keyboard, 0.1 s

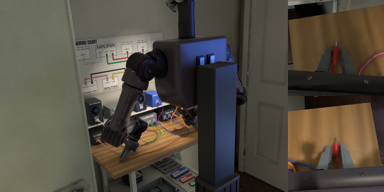R 314 694 1539, 47 83 30, 55 -1 -84, 18. L -172 696 1207, -54 82 -18, -31 1 95, 21. Base. Camera 1565, -2 27 96, 100 7 0

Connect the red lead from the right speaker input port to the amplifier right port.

R> a1 f1 i1
